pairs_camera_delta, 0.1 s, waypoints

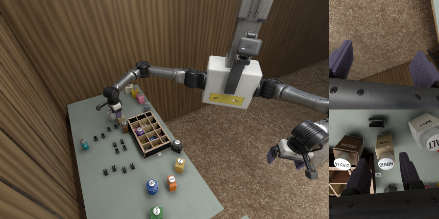R -330 24 1178, 0 71 70, -64 -54 55, 48. L 477 208 687, 0 72 70, -97 -16 16, 94. Camera 961, 0 -72 -70

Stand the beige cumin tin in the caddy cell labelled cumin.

R: position x=+8 y=+7 z=+15 rotation rx=+0.0 ry=+0.0 rz=+0.1 | L: position x=+1 y=+0 z=+0
